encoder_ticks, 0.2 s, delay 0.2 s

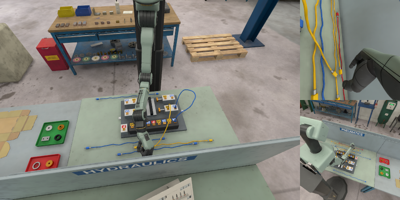R joints 3 22 75 17 -50 -69, 781 -4 88, 44 -34 -83, 65 75 4, 32, tips 19 21 149, 20 92 150, 8 52 89, -14 48 80. Torso joints 745. Base. Camera 1073 67 1033, -62 -4 -79, -5 100 -1
2085,2304,2901,2244,1479,1269,32,19,21,149,20,92,150,8,52,89,-14,48,80,745,0,0,2048

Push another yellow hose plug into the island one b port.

2091,2294,2849,2265,1539,1232,20,19,30,149,20,82,150,8,52,89,-14,48,80,745,0,0,2048
